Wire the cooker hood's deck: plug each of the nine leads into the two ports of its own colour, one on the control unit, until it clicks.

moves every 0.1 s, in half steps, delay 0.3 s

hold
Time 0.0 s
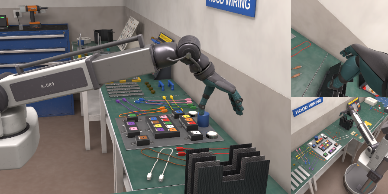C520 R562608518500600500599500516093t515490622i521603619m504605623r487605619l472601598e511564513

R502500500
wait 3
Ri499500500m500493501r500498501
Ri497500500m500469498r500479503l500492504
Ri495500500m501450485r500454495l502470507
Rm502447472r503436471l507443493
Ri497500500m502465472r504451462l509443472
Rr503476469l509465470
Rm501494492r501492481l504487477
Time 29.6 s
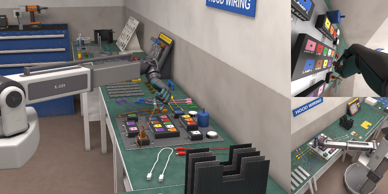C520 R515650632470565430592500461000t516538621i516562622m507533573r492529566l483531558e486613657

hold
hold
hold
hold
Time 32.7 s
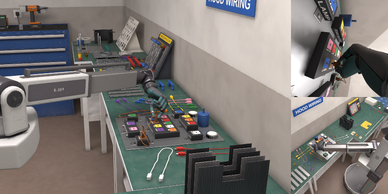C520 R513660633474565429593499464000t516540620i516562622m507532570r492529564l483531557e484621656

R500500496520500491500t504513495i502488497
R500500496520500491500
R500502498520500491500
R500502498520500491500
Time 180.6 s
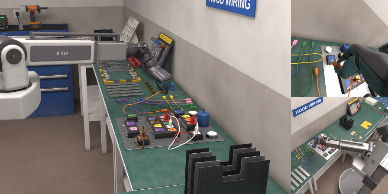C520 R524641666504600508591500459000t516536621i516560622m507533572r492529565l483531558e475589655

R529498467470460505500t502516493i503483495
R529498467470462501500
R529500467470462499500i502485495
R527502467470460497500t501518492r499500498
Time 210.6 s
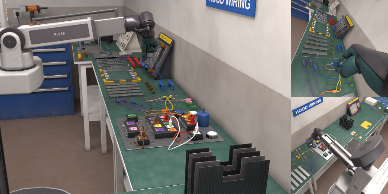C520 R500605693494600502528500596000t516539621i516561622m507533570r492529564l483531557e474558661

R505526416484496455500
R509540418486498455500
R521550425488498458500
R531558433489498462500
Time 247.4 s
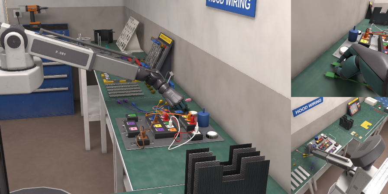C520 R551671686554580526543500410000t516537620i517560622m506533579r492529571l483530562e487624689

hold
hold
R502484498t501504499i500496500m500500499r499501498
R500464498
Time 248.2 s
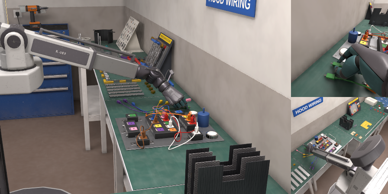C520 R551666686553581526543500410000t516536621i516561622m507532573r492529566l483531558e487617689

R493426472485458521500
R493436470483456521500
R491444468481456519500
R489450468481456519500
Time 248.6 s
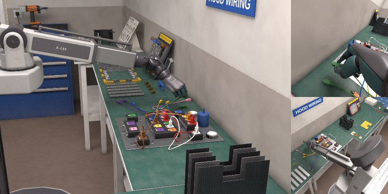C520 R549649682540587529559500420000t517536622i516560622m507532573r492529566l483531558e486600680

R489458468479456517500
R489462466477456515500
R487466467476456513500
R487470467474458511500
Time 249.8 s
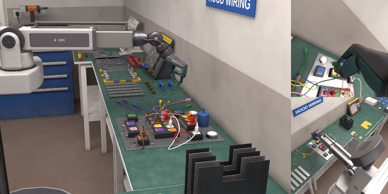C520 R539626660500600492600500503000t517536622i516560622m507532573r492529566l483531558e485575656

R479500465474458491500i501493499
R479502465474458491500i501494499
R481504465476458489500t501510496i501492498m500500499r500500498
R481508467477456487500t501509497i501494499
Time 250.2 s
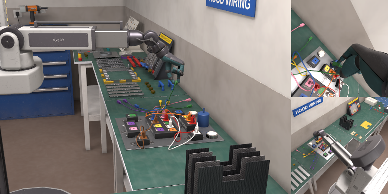C520 R535624652510596474594499535000t517536622i516560622m507532573r492529566l483531558e479575650

R481510465479456485500t501510496i501492498l501500500
R481514465479458483500t501511496i502490498m500500499r500500497
R481520465481458481500t501513495i502488497m500500498
R481522465483456479500t500511496i501490497l500500499
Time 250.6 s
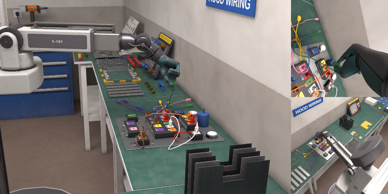C520 R531625645529589464578500563000t517537622i516560622m507532572r492529566l483531558e471579642

R481530465485456479500t500510497i500492498
R481534467485456477500t500511496i501490498
R483544469487456476500t500509497i501491498
R485552469489458476500t500508497i501492498l501500501
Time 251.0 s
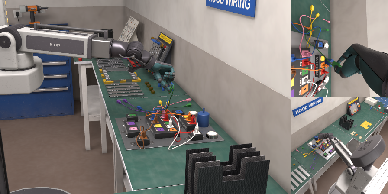C520 R528629637553578466554499584000t517537621i516560622m507532570r492529564l483531557e463586631

R489562472493466478500t500507497i501493498m500500501l501500502
R493568478495476484500m500500502r499500500
R498562488498486492500l501500502
R500552494
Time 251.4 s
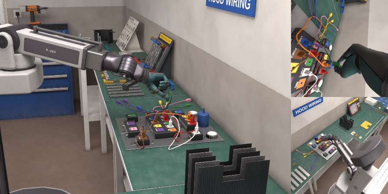C520 R524639631574564480526500597000t517537622i516561622m507532570r492529564l483531556e458600618

R500540498
R500532498
R500518500
hold
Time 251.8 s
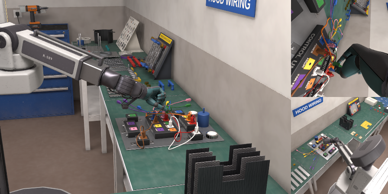C520 R524650629579559486517500598000t517537621i516561622m507532572r492529565l483531557e458609615

Rt499507498l501500502
R502500500
hold
hold
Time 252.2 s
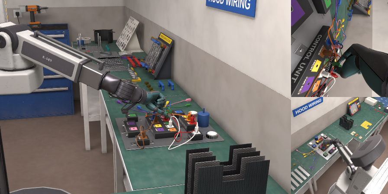C520 R523654628579559486518500598000t517537621i516561622m507532572r492529565l483531558e459613615

hold
hold
R504482494
R506464488
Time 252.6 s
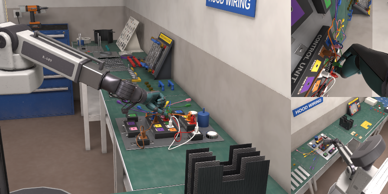C520 R523654628579559486518500598000t516537622i516561622m507532572r492529565l483531558e459612615

R504472490
hold
R502500500
hold
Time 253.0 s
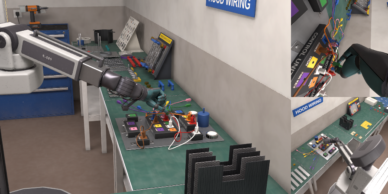C520 R524649627579560486518500598000t515537622i516561622m507532572r492529565l483531558e459608614

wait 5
R504510502498500504500
R506522506498500508500
R506534504
R502540502500500504500
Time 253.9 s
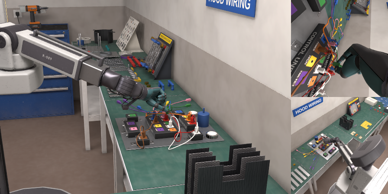C520 R524650627579560486518501598000t515537622i516561622m507532572r492529565l483531558e459609614

R502532502
R504518504
R506510504
R506508506
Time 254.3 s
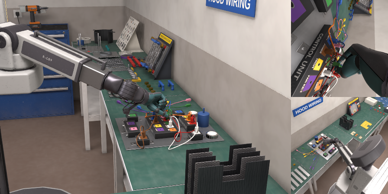C520 R525657628577563485518501598000t515537622i516561622m507532572r492529565l483531558e461613614

R506508506
R506508504
hold
R500504500
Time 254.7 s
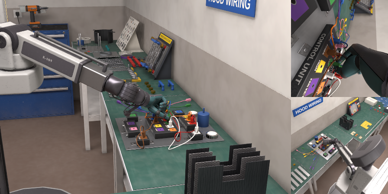C520 R526659629576563485518501598000t515537622i516561622m507532572r492529565l483531558e462615615

R498504496t501508497i501491498l501500501
R498504496t502510496i502489497m500500499l501500500
R498504498t502512496i502487497r500500498
R500504500t502513495i502486496m500500498
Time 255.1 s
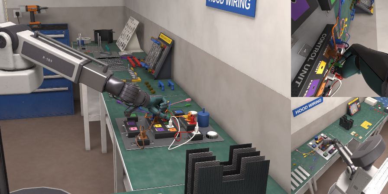C520 R526660629577563485518501598000t514537621i516561622m507532572r492529565l483531558e462616615

R502504500t502514494i502484495r500500498
Rt503515494i503483495
Rl500501500
hold
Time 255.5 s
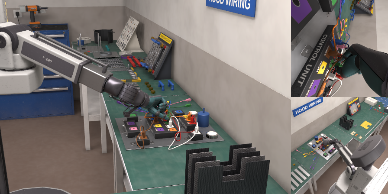C520 R525660629577563486518501598000t514538621i516561622m507533570r492529565l483531557e462616615

hold
hold
R506502500503500516500
R510500500505500530500
R510500500505500532500t502514495i502485496
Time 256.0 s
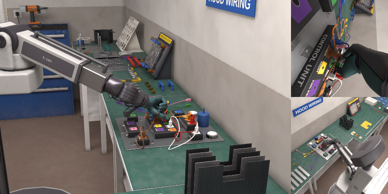C520 R525660629577563486518501598000t514538621i516561622m507532570r492529564l483531557e462616615

R506500498505500526500
R502500498505500522500
R502500498503500522500
R502500498503500522500
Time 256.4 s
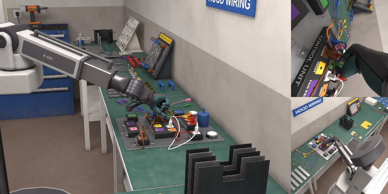C520 R526660629564576488517501599000t514538621i516560622m507532570r492529564l483531557e468612614

R502500498505500522500
R502500498505500522500
R502500496503500520500
R504500498503500520500
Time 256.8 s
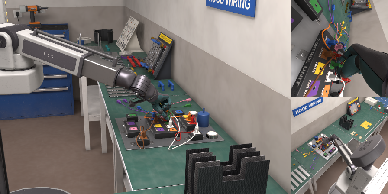C520 R526660629550586491517501599000t513537622i516559622m507532570r492529564l483531557e475608612

R504500500505500522500t503514495i502487496
R506500500505500522500t503515495i502486496
R506500500503500520500
R506500500503500520500t503514495i502488497r500500498
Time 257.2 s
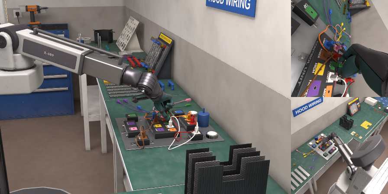C520 R526660628537593493517501599000t513537622i516559622m507532570r492529564l483531557e482605611

R504502500505500522500t503513495i502490497
R504502500505500522500t503512496i502491498
R504500500505500522500t503510497i501493498m500500501r499500499
R506500500505500524500t503512496i501491497
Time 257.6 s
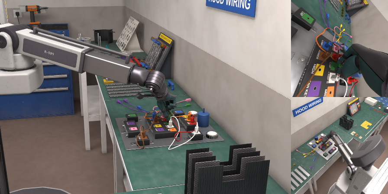C520 R526660628522597496517500599000t513536622i516559622m507532570r492529564l483531557e490604609

R506502500505500526500t503513495i501490497
R502502500502500510500t503509497i501493498l501500501
R500502502498500494500m500500502r500501501l501500503
R498502502498500490500t502510497i501492498
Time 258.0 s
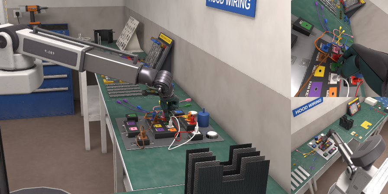C520 R526660628508600499517500599000t513536622i516559622m507532571r492529564l482531557e496604608

Rt502509497i501493498
Rt502510497i501491498
Rt503511496i502490497r500500498
Rt503513496i502488497m500500499l501500500
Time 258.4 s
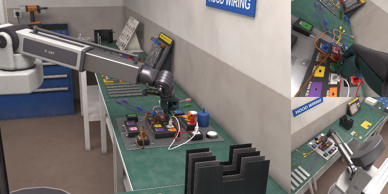C520 R526660629509600498517500599000t513537622i516560622m507532573r492530566l483531559e497604608

Rt503514495i502487496m500500498l501500499
Rt502510497i501491498
Rt502508497i501493498l501500500
Rm500500502r499500500l501500502
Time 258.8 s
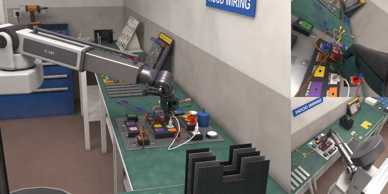C520 R526660629509600498517500599000t514537622i516560622m507533572r492529565l483531558e497604608

Rt502510497i501491498l501500503
R502502500t502513496i502488497m500500501r500500499l501500501
R504506500m500500499r500500498
R502508500m500500498l501500499
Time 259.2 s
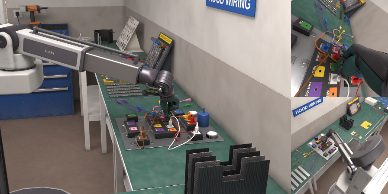C520 R526660629509600498517500599000t514536622i516560622m507532573r492529566l483531558e497604608

R500510500t503517494i502486496
Rt503520492i502484495r500500498
R502508498t504522491i503482494m500500499
R504508498t504525489i503480492
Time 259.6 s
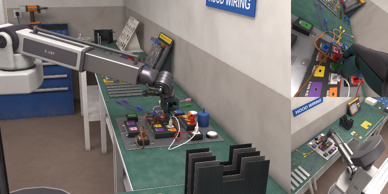C520 R526660629509600498517500599000t513536623i517558622m507532571r492529565l483531558e497605608

Rt506527488i503477491
Rt506528487i500476490
hold
hold
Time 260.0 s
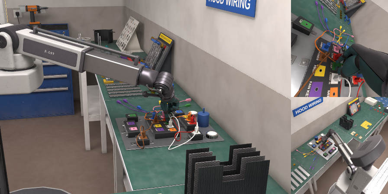C520 R526661628509600498517500599000t511537622i521557622m507533570r492529564l483531557e497605608

Rt514523491i502481493
hold
hold
hold
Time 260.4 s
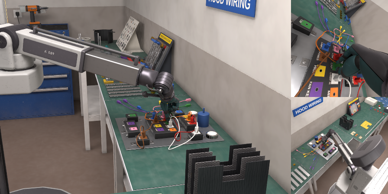C520 R526661629509600499517500599000t509536623i517556621m507533570r492529564l483531557e497605608

hold
Ri503484494
hold
hold
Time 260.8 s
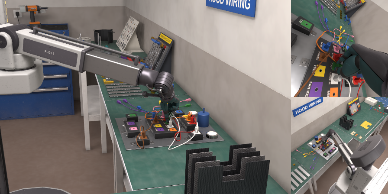C520 R526661629509600498517500599000t513535623i517556621m507532570r492529564l483531557e497605608

hold
R502506502
R504508506t511525490
R502510506t512525490
R500512504
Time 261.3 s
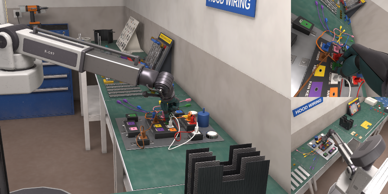C520 R526661628509600498517500599000t514535623i518556621m507532570r492529564l483531557e497605608

R498512502t507525489
R500512500
R502512498
hold
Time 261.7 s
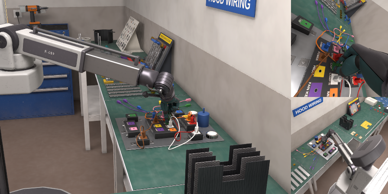C520 R527662629509600498517500599000t518534624i517556621m507532570r492529564l483531557e497606608

R502512500
hold
hold
R500508500t496502498i498503501m499505519r499502514l499502514
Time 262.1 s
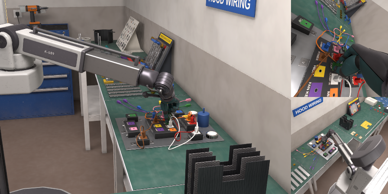C520 R527662629509600498517500599000t518535624i517556621m507532570r492529564l483531557e497606608

R500506500t496498498i498508501m499507522
R502502500t496494497i497512501m499508520
R502498500t497490498i498513501m499507513l500501503
Rt499492500i498511501
R500500502t501496501i499508500m499503505
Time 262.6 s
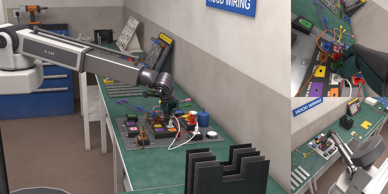C520 R527662629509600498517500599003t515533622i515564622m507536587r492531578l482532570e497606608

R500494502t502500501i499504500m499501502
R500486500i499501500m499500500
R502474500m500499499
R502466502i500499499m500500501
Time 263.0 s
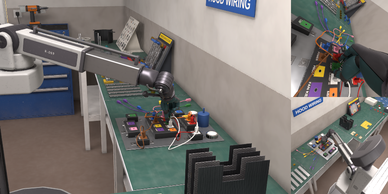C520 R526660629509600498517500599017t514525622i514574623m506540593r492531578l482533570e497605608

R500466502i500498499
R500470500i500498499m500499500
R502482500i500499500m500498498
hold
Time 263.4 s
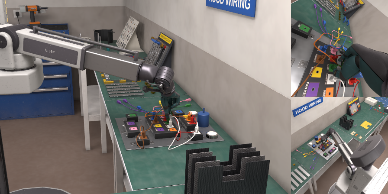C520 R527655629509600498517500599015t515526622i514572623m505540594r492531578l482533570e497601608

R502498500i500499500m501498497
Rm501498497
Ri499499500m500498497
Rm500499497
